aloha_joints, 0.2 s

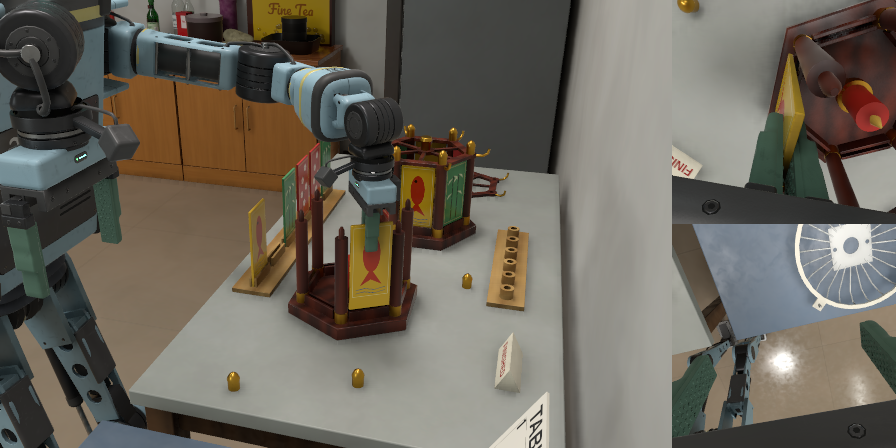R joints -17 128 27 105 121 -77 29, 412 -381 371, 0 0 -100, 0 -100 0, 110. L joints 92 11 -87 51 84 -87 -109, 595 115 180, 0 0 -100, -52 85 0, 4. Torso joints 509. Base. Camera 838 -898 690, -26 87 -42, 96 29 0
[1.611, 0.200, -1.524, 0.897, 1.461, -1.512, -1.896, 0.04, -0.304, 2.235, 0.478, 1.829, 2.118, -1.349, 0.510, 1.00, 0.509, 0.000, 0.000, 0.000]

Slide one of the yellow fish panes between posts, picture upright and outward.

[1.600, 0.242, -1.520, 0.956, 1.451, -1.488, -1.878, 0.00, -0.303, 2.235, 0.478, 1.830, 2.118, -1.349, 0.511, 1.00, 0.509, 0.000, 0.000, 0.000]
